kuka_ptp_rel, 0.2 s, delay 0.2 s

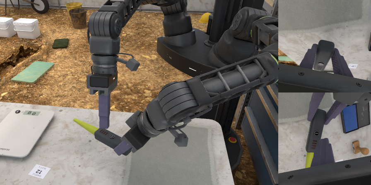R joints -31 72 -2 38 -11 61 77, 675 172 876, 25 24 -94, 66 66 35, 0. L joints 50 65 65 72 -47 65 -65, 648 226 818, 17 -53 -83, 95 31 0, 35. Torso joints 489. Camera 892 613 1319, -50 -65 -57, -79 61 0

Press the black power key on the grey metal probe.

R: PTP_REL {A1 0.29, A2 -10.99, A3 -0.45, A4 15.37, A5 -0.21, A6 -4.70, A7 -0.09}
R: GRIP(40.0)
L: PTP_REL {A1 7.85, A2 -2.59, A3 1.59, A4 5.53, A5 1.58, A6 -0.31, A7 -3.18}
L: GRIP(0.2)
